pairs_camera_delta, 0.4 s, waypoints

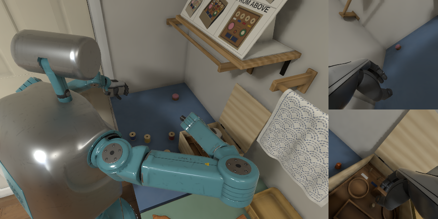R 205 163 880, 3 74 68, 95 -24 21, 16, tips 15 32 123, 21 62 125, 4 64 124. L -242 -81 1140, 11 65 75, -66 62 -43, 28, tips 15 -25 124, 21 -68 125, 4 -68 125. Base. Camera 807, 2 -75 -67

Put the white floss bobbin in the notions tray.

R: position x=+0 y=-9 z=-8 grip=+11 thumb thumb_x=+0 thumb_y=-6 thumb_z=+1 index index_x=+0 index_y=+5 index_z=+1 middle middle_x=+0 middle_y=+4 middle_z=+1 | L: grip=-1 thumb thumb_x=+0 thumb_y=+0 thumb_z=+0 index index_x=+0 index_y=+0 index_z=+0 middle middle_x=+0 middle_y=+0 middle_z=+0 | base forward=+0 left=+0 turn_left=+0.0
